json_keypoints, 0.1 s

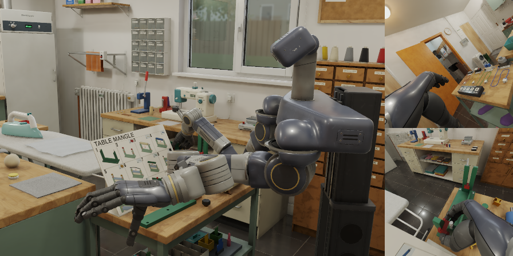R 487 -643 144, 61 -6 -79, -36 -91 -21, 26, tips 17 25 124, 24 67 125, 6 66 124, -10 43 56, -22 41 51. L 461 419 282, 55 21 -81, -76 -28 -59, 96, tips 15 12 123, 21 -106 124, 4 -106 125, -13 -107 122, -28 -104 102. Base. Camera 228 1094 644, 10 -97 -22, -99 -11 3
{"right": {"points": [414.5, -635.8, 239.4, 495.9, -622.0, 149.3, 479.1, -664.1, 139.5], "thumb": [17.0, 24.9, 124.2], "index": [23.7, 66.6, 125.1], "middle": [5.6, 66.0, 124.3], "ring": [-10.2, 42.9, 56.1], "little": [-21.9, 41.4, 50.8]}, "left": {"points": [394.9, 394.0, 379.1, 416.9, 402.7, 247.9, 505.0, 434.9, 316.1], "thumb": [15.0, 12.0, 123.1], "index": [21.1, -105.7, 124.2], "middle": [4.0, -106.2, 125.3], "ring": [-12.5, -106.9, 121.5], "little": [-28.1, -104.4, 102.2]}, "base": [0.0, 0.0, 0.000]}

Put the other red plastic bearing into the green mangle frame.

{"right": {"points": [405.5, -632.3, 207.0, 491.5, -628.8, 121.9, 481.0, -657.7, 115.8], "thumb": [16.5, 37.9, 121.1], "index": [22.5, 60.6, 123.5], "middle": [5.7, 64.1, 124.2], "ring": [-10.6, 42.4, 55.7], "little": [-21.5, 41.4, 50.7]}, "left": {"points": [395.0, 394.1, 379.2, 417.0, 402.7, 248.0, 505.1, 435.0, 316.2]}}
